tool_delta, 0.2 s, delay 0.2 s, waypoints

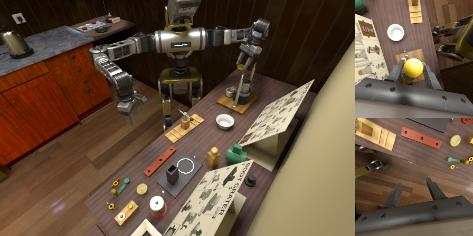R -230 600 590, 0 100 0, -17 0 -98, 63. L 348 536 925, -29 95 -11, -38 -1 92, 51. Base. Camera 846, -3 72 70, 100 4 0

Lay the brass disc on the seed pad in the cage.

R500500500500500500500 L438504534499503504495 B500500500
